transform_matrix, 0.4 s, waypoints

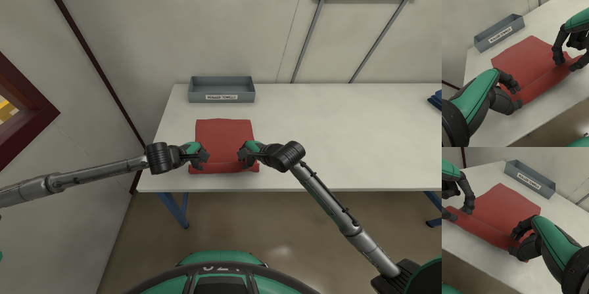R 438 -84 859, 1 25 -97, 99 10 4, 18, tips 15 31 124, 23 63 125, 6 63 125, -10 40 66, -21 39 60. L 433 68 859, 1 -26 -97, -99 11 -4, 18, tips 15 -30 124, 23 -63 125, 6 -64 125, -10 -40 66, -21 -39 59. Base. Head 0 46. Camera 114 0 1340, 64 0 -77, 0 -100 0
right matrix: -0.108 0.994 0.013 0.438 0.962 0.101 0.255 -0.084 0.252 0.040 -0.967 0.859; gripper: 0.018; thumb: 0.015 0.031 0.124; index: 0.023 0.063 0.125; middle: 0.006 0.063 0.125; ring: -0.010 0.040 0.066; little: -0.021 0.039 0.060
left matrix: -0.118 -0.993 0.011 0.433 -0.959 0.111 -0.262 0.068 0.259 -0.042 -0.965 0.859; gripper: 0.018; thumb: 0.015 -0.030 0.124; index: 0.023 -0.063 0.125; middle: 0.006 -0.064 0.125; ring: -0.010 -0.040 0.066; little: -0.021 -0.039 0.059
base: 0.000 0.000 0.000
head: -0.001 0.799

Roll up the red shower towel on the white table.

right matrix: -0.105 0.994 0.040 0.437 0.963 0.092 0.254 -0.084 0.249 0.065 -0.966 0.857; gripper: 0.021; thumb: 0.015 0.029 0.124; index: 0.024 0.063 0.126; middle: 0.006 0.064 0.125
left matrix: -0.126 -0.991 0.042 0.432 -0.959 0.111 -0.262 0.068 0.255 -0.074 -0.964 0.857; gripper: 0.021; thumb: 0.015 -0.029 0.124; index: 0.023 -0.065 0.125; middle: 0.006 -0.065 0.125
